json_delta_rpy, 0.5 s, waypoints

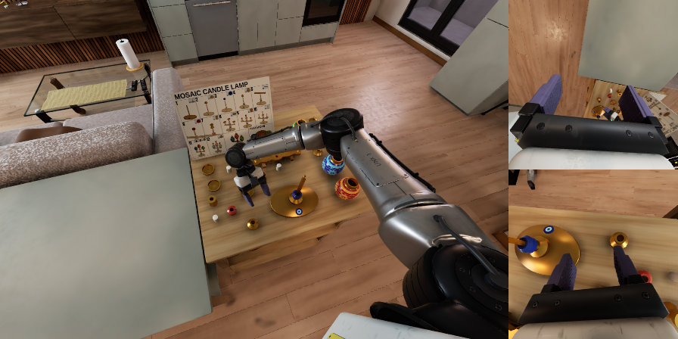R 422 -253 103, -71 9 -70, 13 99 0, 62. L 420 310 445, 0 0 -100, 93 -36 0, 94. Base. Camera 212 -46 749, 40 -36 -84, -66 -75 0

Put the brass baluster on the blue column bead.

{"right": {"position": {"x": -40.9, "y": 61.5, "z": -20.1}, "rotation": {"roll": 0.1, "pitch": -0.5, "yaw": 12.4}}, "left": {"position": {"x": -0.1, "y": 0.0, "z": 0.0}}, "base": {"forward": 0.1, "left": 0.1, "turn_left": 0.0}}
